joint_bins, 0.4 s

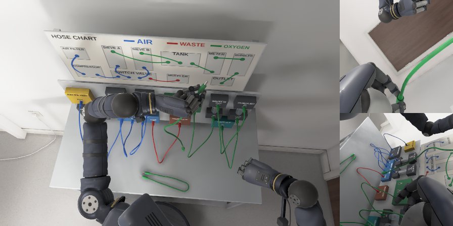R joints 131 69 -89 109 135 -80 -56, 406 -226 545, 42 7 -91, -17 99 0, 26, tips 15 19 125, 15 75 126, 6 43 74, -10 40 66, -21 39 60. L joints 107 31 -39 101 83 -61 -63, 481 31 800, 94 -35 0, 35 94 0, 1, tips 15 -35 124, 16 -57 125, 6 -45 62, -11 -43 56, -22 -42 51. Torso joints 815. Base. Camera 116 -62 1442, 37 20 -91, 46 -89 -1

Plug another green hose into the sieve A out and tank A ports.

128 128 128 128 128 128 128 68 128 128 128 128 128 128 128 128 128 128 128 128 128 128 128 128 128 128 128 128 128 128 1 128 128 128 128 128 128 128 128 128 128 128 128 128 128 128 128 128 128 128
